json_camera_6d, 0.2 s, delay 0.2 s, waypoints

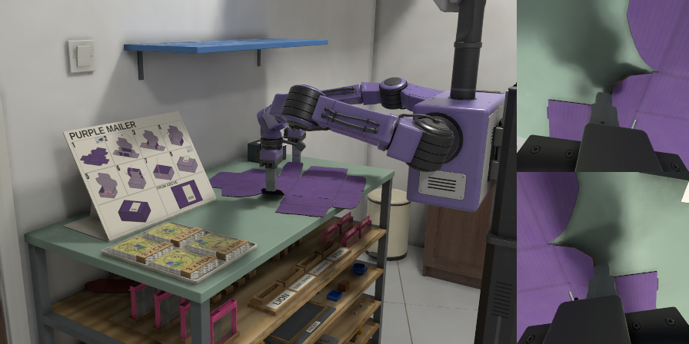R 140 -47 2010, 0 96 28, 27 -27 92, 0. L 39 45 1674, -1 97 26, 28 -25 93, 0. Base. Camera 536, 0 -96 -27
{"right": {"position": [0.140, -0.047, 2.010], "rotation": [-0.962, -0.077, 0.261, 0.273, -0.266, 0.925], "gripper": 0.000}, "left": {"position": [0.039, 0.045, 1.674], "rotation": [-0.959, -0.080, 0.272, 0.283, -0.248, 0.926], "gripper": 0.000}, "base": [0.000, 0.000, 0.000]}

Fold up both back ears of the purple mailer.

{"right": {"position": [0.145, -0.027, 2.031], "rotation": [-0.962, -0.079, 0.261, 0.272, -0.253, 0.928], "gripper": 0.000}, "left": {"position": [0.034, 0.073, 1.666], "rotation": [-0.961, -0.073, 0.267, 0.277, -0.250, 0.928], "gripper": 0.000}, "base": [0.000, 0.000, -0.001]}
